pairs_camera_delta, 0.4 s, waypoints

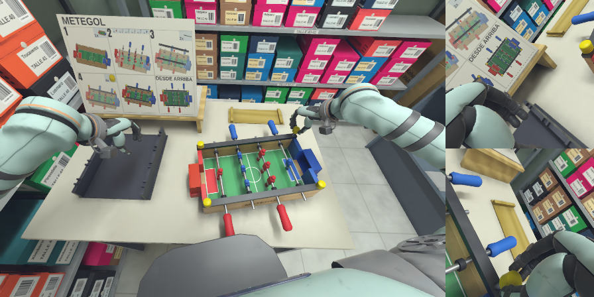R 255 -68 581, -2 57 82, -50 -72 49, 16, tips 13 26 105, 18 55 106, 4 54 106. L -248 -11 467, -2 57 82, -22 80 -56, 34, tips 13 -16 105, 18 -63 106, 3 -63 105. Base. Head -12 49. Camera 553, 2 -57 -82

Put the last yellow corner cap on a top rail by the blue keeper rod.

R: position x=-3 y=+7 z=+11 rotation rx=-0.1 ry=+0.3 rz=+0.4 grip=-15 thumb thumb_x=+0 thumb_y=+8 thumb_z=-2 index index_x=+0 index_y=-6 index_z=-2 middle middle_x=+0 middle_y=-2 middle_z=-1 | L: position x=+0 y=+0 z=+0 rotation rx=+0.0 ry=+0.0 rz=+0.0 grip=+1 thumb thumb_x=+0 thumb_y=+0 thumb_z=+0 index index_x=+0 index_y=+0 index_z=+0 middle middle_x=+0 middle_y=+0 middle_z=+0 | base forward=+0 left=+0 turn_left=+0.0
